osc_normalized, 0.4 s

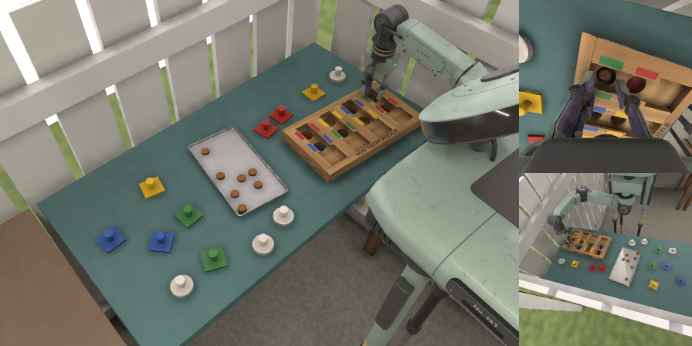R 625 -363 59, 1 -1 -100, -96 -27 0, 32. Base. Camera -24 569 996, 50 -38 -78, -61 -80 0

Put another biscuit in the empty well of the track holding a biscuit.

[0.000, 0.282, 0.074, 0.002, 0.000, -0.042, 0.47, 0.000, 0.000, 0.000]
